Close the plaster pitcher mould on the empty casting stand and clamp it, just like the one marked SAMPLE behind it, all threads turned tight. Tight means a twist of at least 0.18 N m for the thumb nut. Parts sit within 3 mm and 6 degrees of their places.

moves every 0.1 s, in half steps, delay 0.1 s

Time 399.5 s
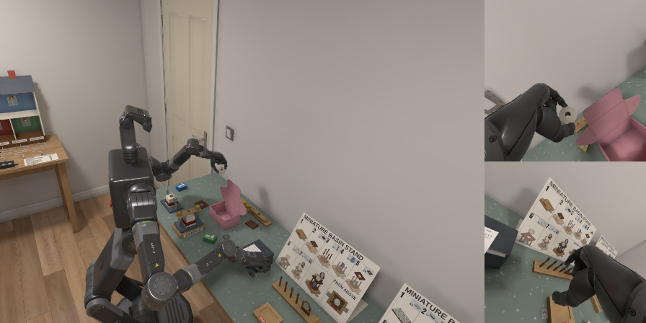C528 R541746478535594499591466524041t515508624i515585626m506543574r490540566l478539560e450702413 L487710626536593499414533461020t515478624i515430625m506455563r490458556l478459551e398729641

L470596454516536502500
L480604468518534502500
L488600480518530504500
L494590488518526504500
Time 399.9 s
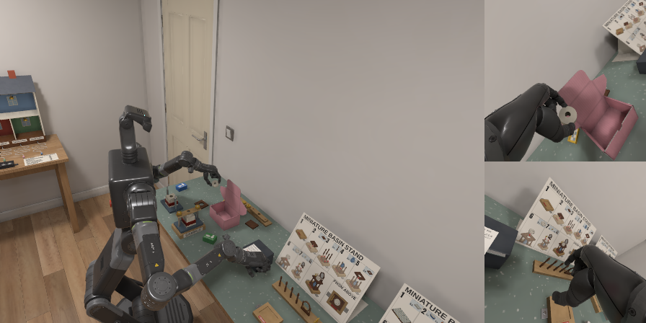C528 R541746478535594499591466524041t515508624i515585626m506543574r490540566l478539560e450702413 L480729615534594502407534488020t515478624i515430625m506455563r490458556l478459551e380734639

L498572494516522504500
L500550498512516504500
L500528500508510502500
hold
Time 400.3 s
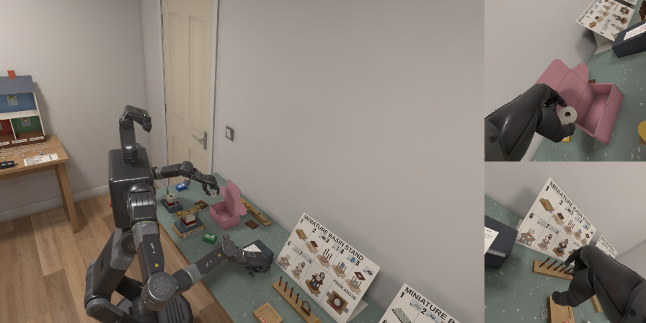C528 R541746478535594499591466524041t515508624i515585626m506543574r490540566l478539560e450702413 L479744614532594508405532506020t515478624i515430625m506455563r490458556l478459551e373733639

L498502502500500500500
hold
hold
hold
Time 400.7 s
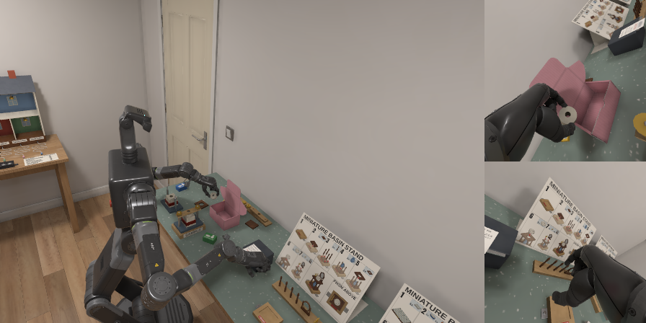C528 R541746478535594499591466524041t515508624i515585626m506543574r490540566l478539560e450702413 L479746614532594509405531508020t515478624i515430625m506455563r490458556l478459551e372733640

hold
L502500502
R502500502
hold
L500498502
hold
B500500501
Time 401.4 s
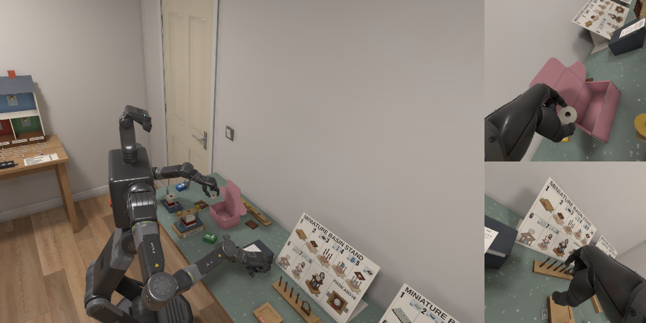C528 R541746478535594499591466524041t515508624i515585626m506543574r490540566l478539560e450703413 L479746614532594509405531508020t515478624i515430625m506455563r490458556l478459551e372733640

B500501508
B500504521
B500507536
B499509550
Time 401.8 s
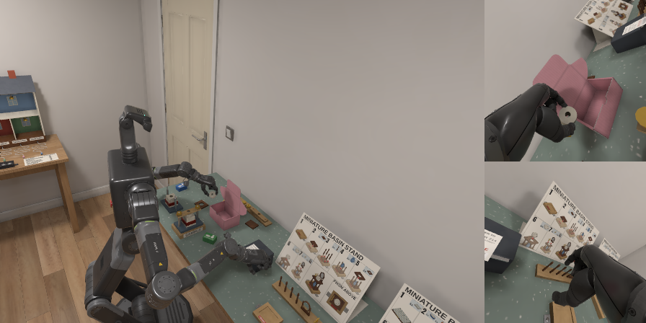C528 R543746484535594501590466527041t515508624i515585626m506543574r490540566l478539560e452703415 L476745617532594510405531505020t515478624i515430625m506455563r490458556l478459551e369733639

B499511562
B499513570
R498498500500502500500 B499514575
B499513575
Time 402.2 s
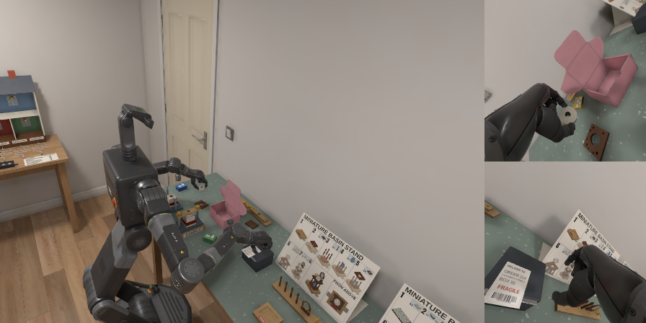C528 R547746516535594507584466543041t515508624i515585626m506543574r490540566l478539560e470703430 L457746635529594516406531487020t515478624i515430625m506455563r490458556l478459551e349733638

B499513574
B499512569
B499511561
B499509548
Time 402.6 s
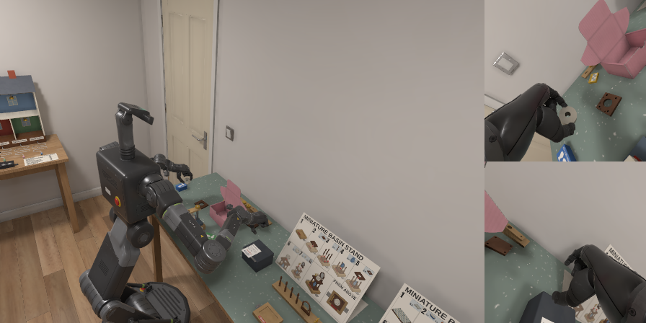C528 R545746552533594514573466559041t515508624i515585626m506543574r490540566l478539560e487703453 L432746650526594521411532468020t515478624i515430625m506455563r490458556l478459551e326733630

B500506535
B500503519
hold
hold
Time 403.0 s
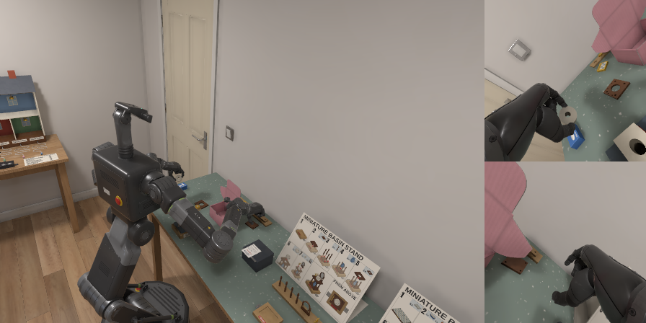C528 R541746567531594516568466565041t515508624i515585626m506543574r490540566l478539560e494703466 L420746655524594523414532460020t515478624i515430625m506455563r490458556l478459551e315733624

hold
hold
hold
L498488502494502502500
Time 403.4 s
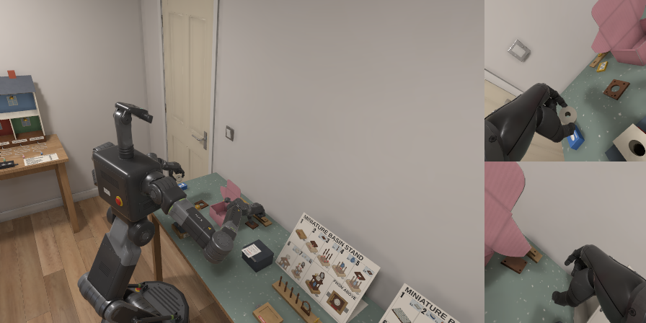C528 R542746567531594516568466565041t515508624i515585626m506543574r490540566l478539560e494703466 L421746655524594524414531461020t515478624i515430625m506455563r490458556l478459551e315733624

L498476502488506504500
L496462496480512506500
L494458486472514508500
L488472472470516508500
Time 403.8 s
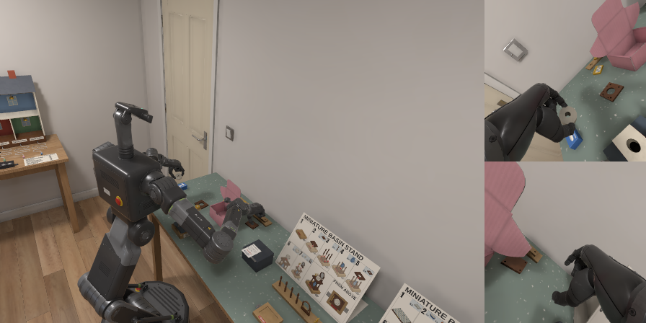C528 R542746567531594516568466565041t515508624i515585626m506543574r490540566l478539560e494703466 L420740654522597513411525463020t515478624i515430625m506455563r490458556l478459551e316730629

L484496460468518508500
L482520456466518508500
L484532460466518506500
L484542464466518504500
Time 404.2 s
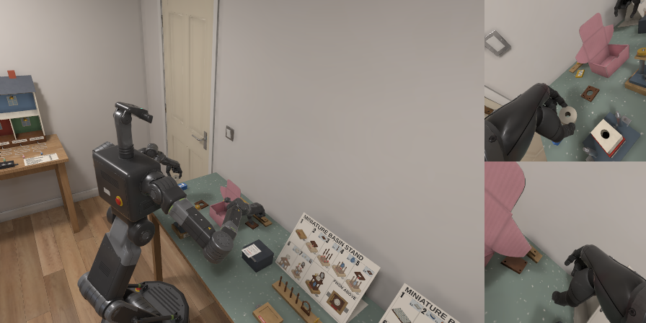C528 R542746567531594516568466565041t515508624i515585626m506543574r490540566l478539560e494703466 L417741645516598488405512470020t515478624i515430625m506455563r490458556l478459551e315726634

L486546468466518504500
L488548470466516504500
L490548472466516502500
L490548478470514500500
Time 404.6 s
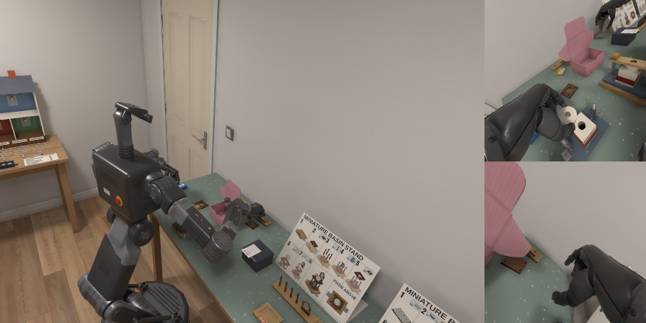C528 R542746567531594516568466565041t515508624i515585626m506543574r490540566l478539560e494703466 L415750637510592463402503480020t515478624i515430625m506455563r490458556l478459551e313726632

L492542484474512500500
L494532490480510500500
L498522496486506500500
L498512500
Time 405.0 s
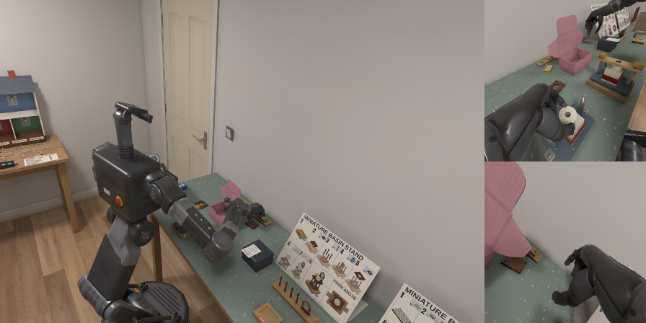C528 R542746567531594516568466565041t515508624i515585626m506543574r490540566l478539560e494703466 L413758633507585447401500488020t515478624i515430625m506455563r490458556l478459551e314729630

hold
hold
L500498500
hold
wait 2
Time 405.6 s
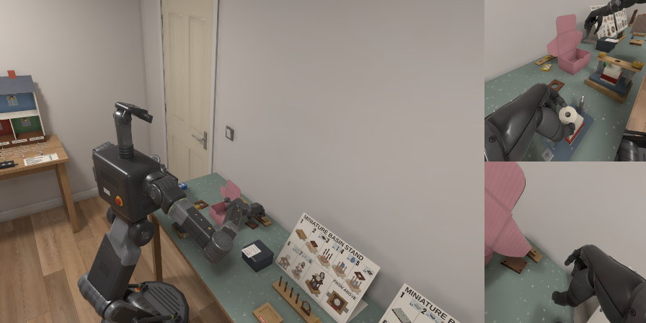C528 R542746567531594516568466565041t515508624i515585626m506543574r490540566l478539560e494703466 L413759633507584446401500488020t515478624i515430625m506455563r490458556l478459551e315729629

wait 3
L498502500
L498506498
L498510498
L500510500
L500508502
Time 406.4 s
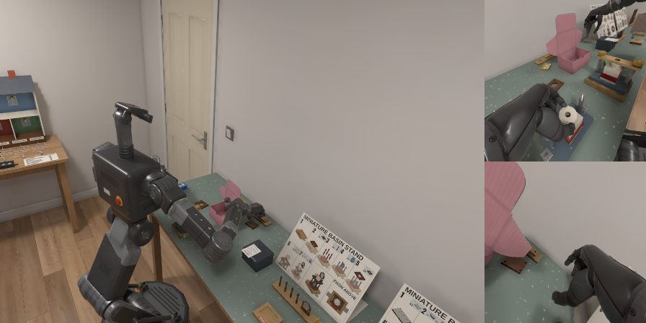C528 R542746567531594516568466565041t515508624i515585626m506543574r490540566l478539560e494703466 L413761632507584446401500488020t515478624i515430625m506455563r490458556l478459551e314730629

L500506500t500486497
L500506500
L498506500
L498502502
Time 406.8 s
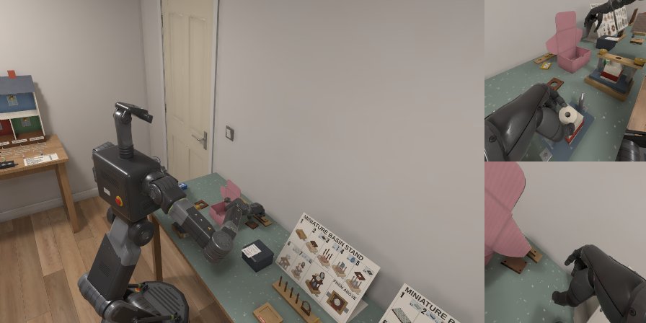C528 R542746567531594516568466565041t515508624i515585626m506543574r490540566l478539560e494703466 L413762632507584446401500488020t514477624i515430625m506455563r490458556l478459551e315730628

hold
L500498500
hold
hold
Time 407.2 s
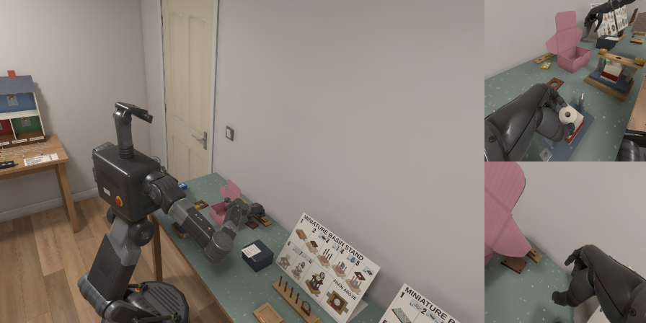C528 R542746567531594516568466565041t515508624i515585626m506543574r490540566l478539560e494703466 L413762632507584446401500488020t514477624i515430625m506455563r490458556l478459551e315730628

L498500502
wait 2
Lt501493499i501507499
Lt499500500i500501500
Lt500501500i500499500
Lt500502500i500499500
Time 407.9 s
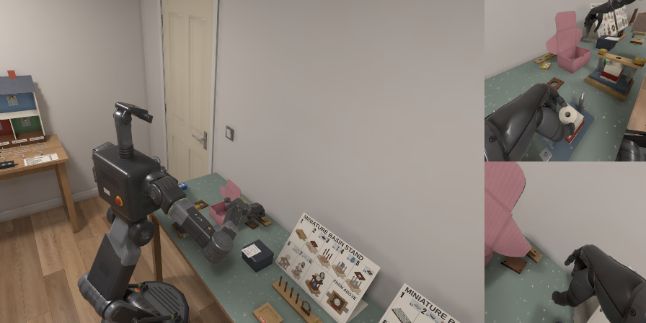C528 R542746567531594516568466565041t515508624i515585626m506543574r490540566l478539560e494703466 L413762632507584446401500488020t514478624i515430625m506455563r490458556l478459551e314730628

Lt500502500i500498500
Lt499503500i500498500
Lt500507500i500493500m500501504r500500503l500501503
Lt500508500i500494500m500501506r500501504
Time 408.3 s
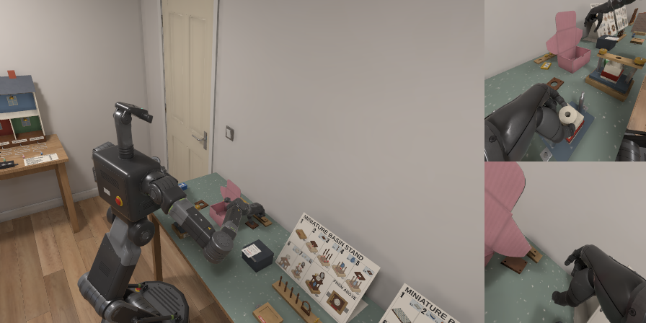C528 R542746567531594516568466565041t515508624i515585626m506543574r490540566l478539560e494703466 L413762632507584446401500488023t514480624i515427625m506455563r490458556l478459551e314730628

Lt501508500m500500507r500503504l501502506
L500498500t501503500m500500506r500502505
Lt501499500m500500505r500500504l500500503
Lm500501504r500500504l500500502
